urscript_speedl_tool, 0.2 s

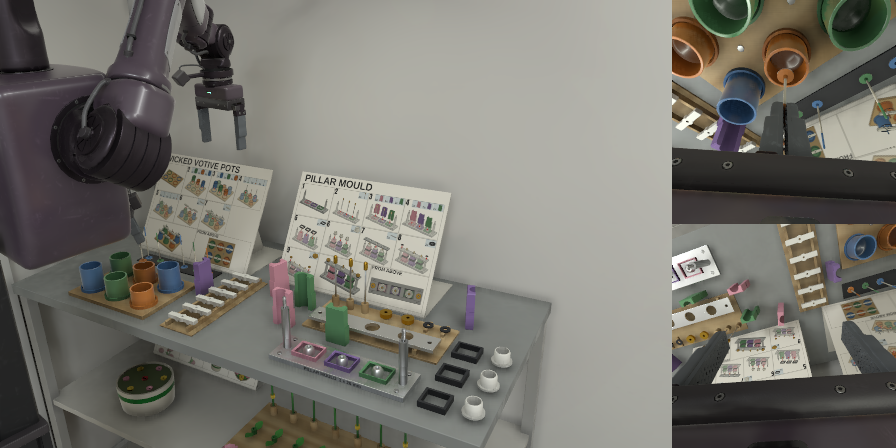R -255 308 1297, 0 100 0, -75 0 67, 110. L -525 594 1441, 30 95 8, -25 0 97, 2. Base. Camera 729, -1 37 93, 100 3 0

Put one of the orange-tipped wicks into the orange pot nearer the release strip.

speedl(in_tool([0.000, 0.000, 0.000, 0.00, 0.00, 0.00]), a=5) # right
rq_move(0) # right
speedl(in_tool([0.000, 0.004, 0.006, 0.00, 0.00, 0.00]), a=5) # left
rq_move(255) # left
set_base([0.000, 0.000, 0.00])
